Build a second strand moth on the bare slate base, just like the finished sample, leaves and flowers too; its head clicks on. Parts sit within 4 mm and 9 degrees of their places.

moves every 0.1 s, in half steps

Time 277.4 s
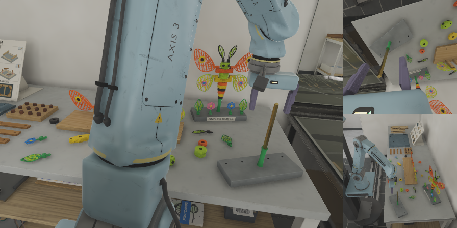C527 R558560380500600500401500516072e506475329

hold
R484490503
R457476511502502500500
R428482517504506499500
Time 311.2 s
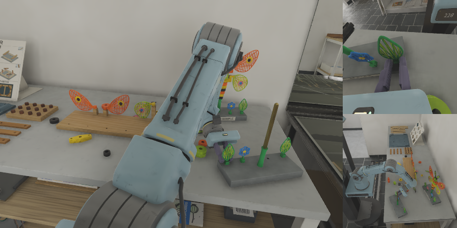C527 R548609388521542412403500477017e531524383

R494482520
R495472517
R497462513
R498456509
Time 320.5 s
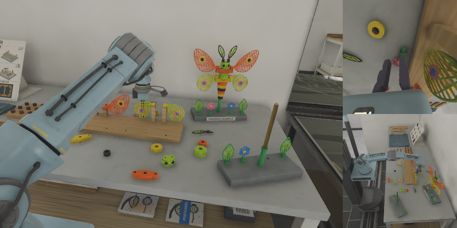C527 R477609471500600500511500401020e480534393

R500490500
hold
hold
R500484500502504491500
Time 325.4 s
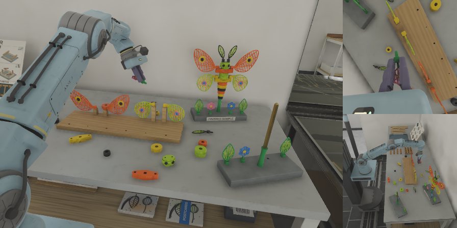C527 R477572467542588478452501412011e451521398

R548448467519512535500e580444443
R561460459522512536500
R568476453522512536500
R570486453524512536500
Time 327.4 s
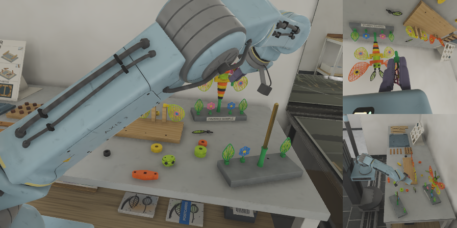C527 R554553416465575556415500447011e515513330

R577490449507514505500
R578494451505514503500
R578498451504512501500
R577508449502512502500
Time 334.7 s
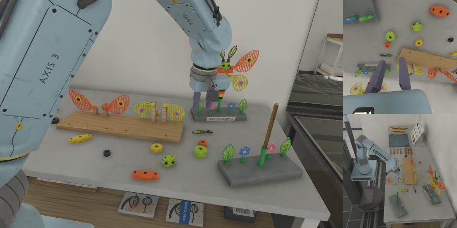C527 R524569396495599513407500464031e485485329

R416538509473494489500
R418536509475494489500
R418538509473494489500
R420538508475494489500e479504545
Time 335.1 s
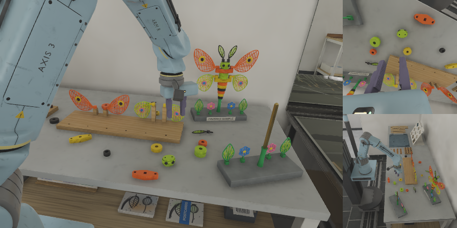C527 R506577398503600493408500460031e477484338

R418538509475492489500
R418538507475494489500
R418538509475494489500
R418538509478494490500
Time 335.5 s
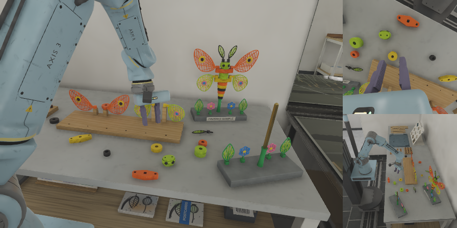C527 R486587400514595473411500455031e472486350

R418536511480494490500
R418538509480496490500
R418538509480496490500
R420538508481496490500e475534565
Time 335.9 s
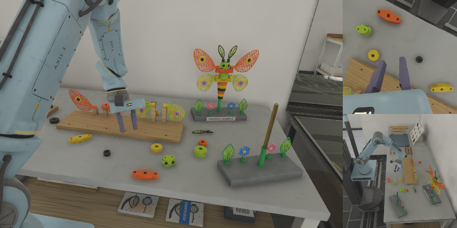C527 R468595402522589460412500452031e465491364

R420538510482496492500
R426540509484496493500
R432544508488496492500
R448544507493498495500
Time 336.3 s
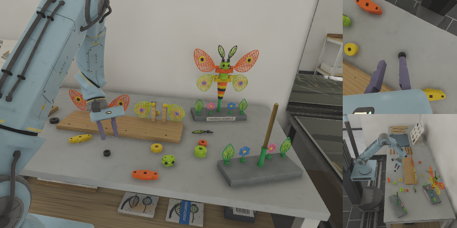C527 R454603403528583452414501450031e459499378

R464540505495498497500
R482524502
hold
hold
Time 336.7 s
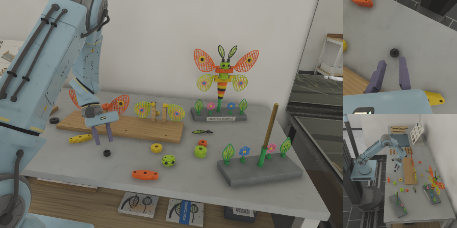C527 R449608404530582451414501449031e456504383

hold
R506516491500500502500
R512530481
R514532479
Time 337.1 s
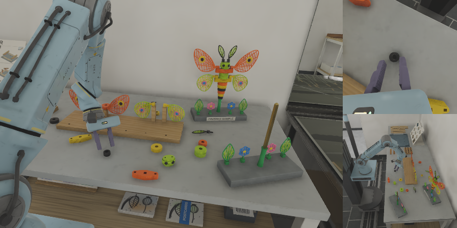C527 R451612402529582451414500449031e458505384

R511528483500500500495
R509516492
R506504499
hold
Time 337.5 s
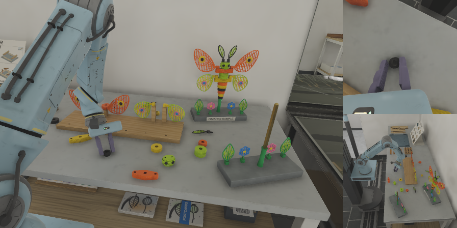C527 R453615400529582451414500449026e459507385

R502500502
R500500502500500500494
hold
hold
hold
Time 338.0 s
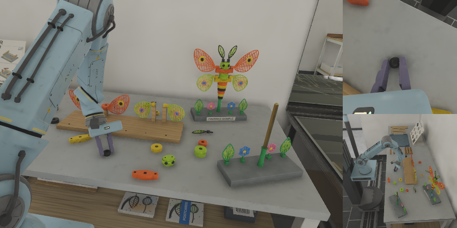C527 R453615400529582451414500449022e459507385

R500496500
R500490500
R500482500
R500472500e505484485
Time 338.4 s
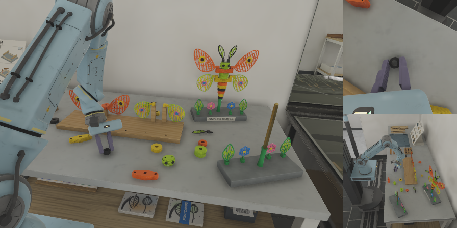C527 R453613400529582451414500449022e459505384

R500476500
R500488500
R500498500
hold
hold
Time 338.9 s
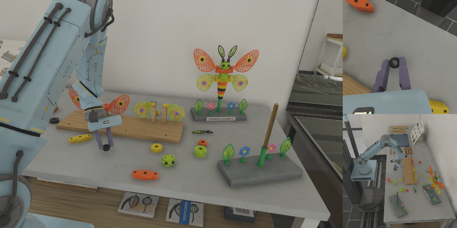C527 R453610400529582451414500449022e459503382

R516476497
R536450495
R565438491500498500500
R590440490500496500500
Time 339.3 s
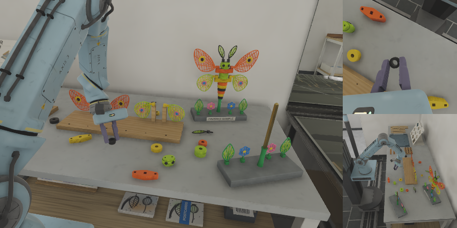C527 R461601399530582451414500448022e461497375

R605442486500494500500
R611446485500494500500
R616448486500494500500
R616448486500494500500e529484455
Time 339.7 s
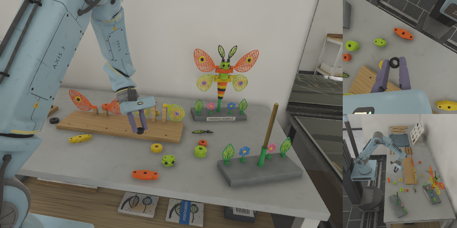C527 R485589396531582452416500445022e466490363

R616448486500494498500
R614450487500494498500
R614448487500492500500
R613450485500492500500
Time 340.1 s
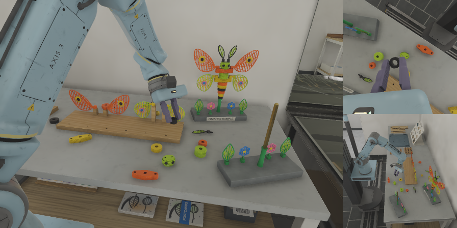C527 R510577393533582454419500441022e472488355

R615450484500492500500
R612450487500494500500
R614448487500494498500e536512484
R615450484500492498500
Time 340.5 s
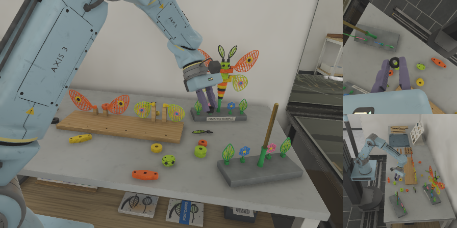C527 R535566390536582456422500437022e478489351

R613450485500494500500
R614450487500494500500
R609454485500494500500
R605460484500496498500
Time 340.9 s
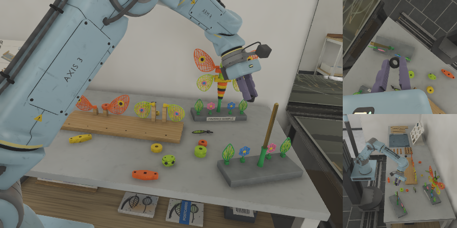C527 R560555387537582457425499434022e487495350

R590480490500496498500
R568500492
R536506495
hold
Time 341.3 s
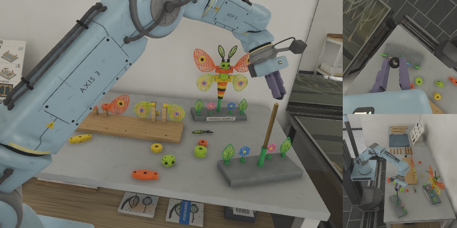C527 R575553385538582458426500432022e495502352

hold
hold
hold
hold
R501506504500498500500
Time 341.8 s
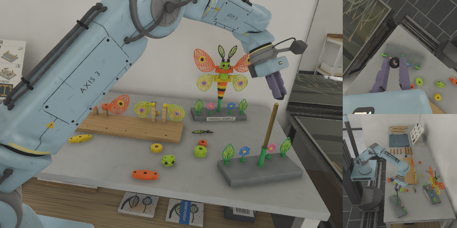C527 R575553385539582458426500432022e495502352

R499514506
R499516504
R498516502
R500518500e509504496
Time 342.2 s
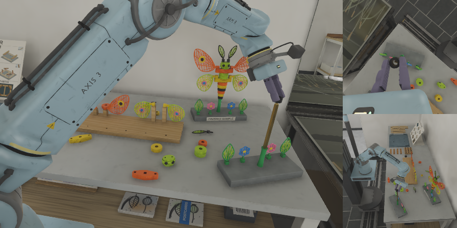C527 R575556386539582458427500432022e495503353

R500526500
R500542500
R498560502
R500572500
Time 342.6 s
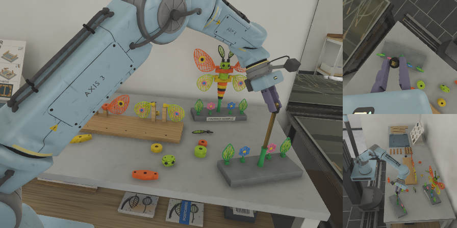C527 R575563386539582458427500432022e498504353

R500578500
R500580500
R500578500
R500574498
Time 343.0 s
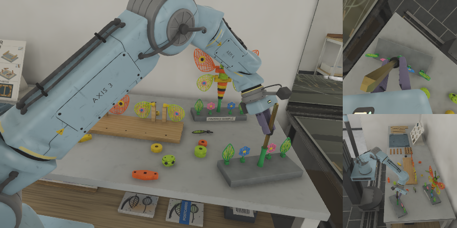C527 R575583386539582458427500432022e502510355

R500564500e519526504
R500544500e517520503
R500520500
R498508500
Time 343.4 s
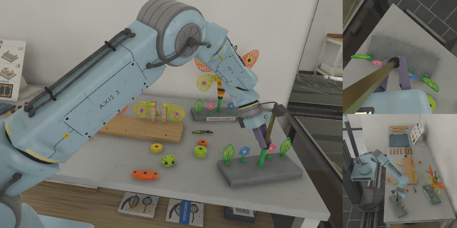C527 R575592386539582458427500432022e505514355

hold
hold
R500500500498500500506
hold
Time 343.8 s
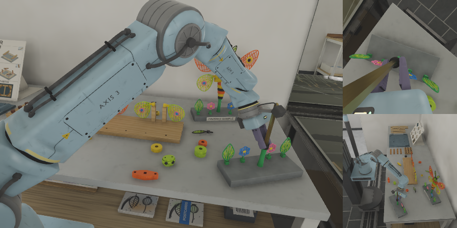C527 R575593386539582458427500432025e505514356

hold
hold
hold
R496496501
R491488504
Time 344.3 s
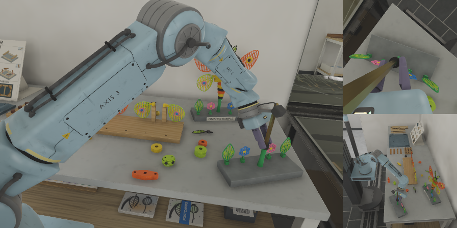C527 R574592386539582457427499432028e504514356

R486476511
R481464518
R478454523
R475450528500498500500
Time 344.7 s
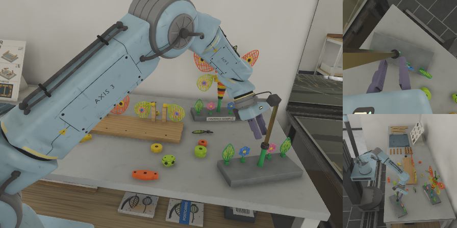C527 R571587388539582457427499432028e500510357

R473454528500492500500
R463466540500484500500
R443484561500478500500
R426498579500470500507e466482515
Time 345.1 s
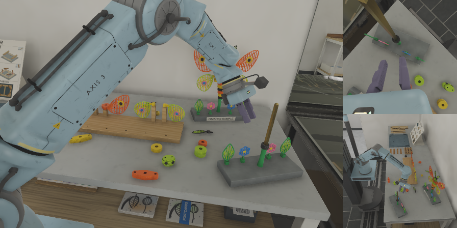C527 R562578399544582462435499424028e494505359

R420506586500462500500
R418512588502458502500
R415514593502454502500
R415514591500454500500
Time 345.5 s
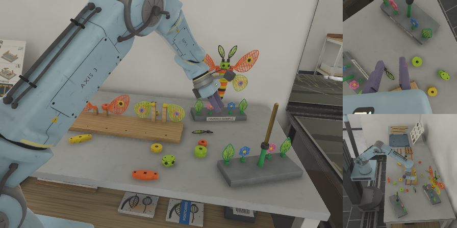C527 R544580418553582478462500408035e486502363

R414514589500456500500
R413514592500460500500
R416512589502464500500e476512532
R414514589502470502500e477518537
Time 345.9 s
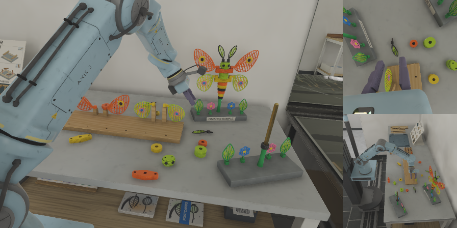C527 R525583438557582495492500400035e479503371

R414514587500482502500e470528551
R412514588500490500500e461534559
R414514585e456542564
R415518585e455552567
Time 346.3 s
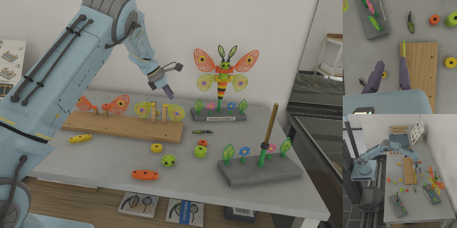C527 R505586457557582501502500400035e471510383

R417526583
R425546573
R440570557
R463582538
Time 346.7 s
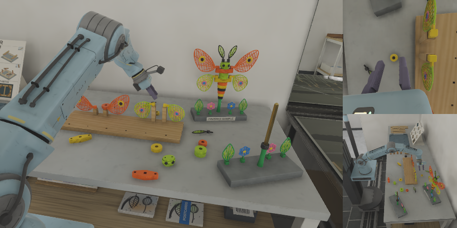C527 R490593472557582501502500400035e461525397

R482580520
R493556506
R498526500
hold
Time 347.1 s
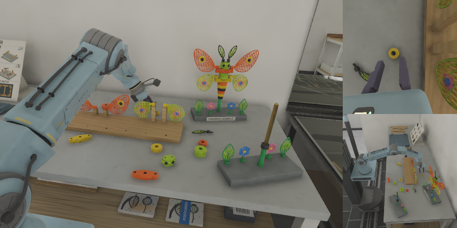C527 R487608476557582501502500400035e460533401

hold
hold
R513516501
R523532501500502500500
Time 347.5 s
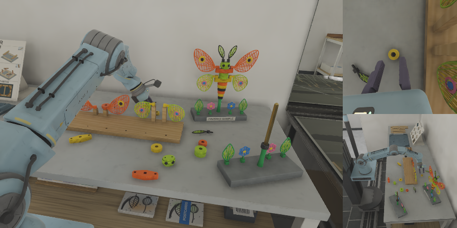C527 R488610476557582501501500400035e460534401

R525536501
R518526500500500498495
R511514504
R503504505
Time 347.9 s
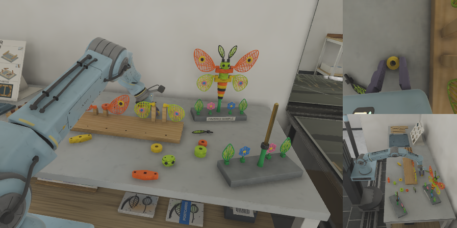C527 R492615477558582501501500400030e462538403

hold
hold
R500500500500500500494
hold
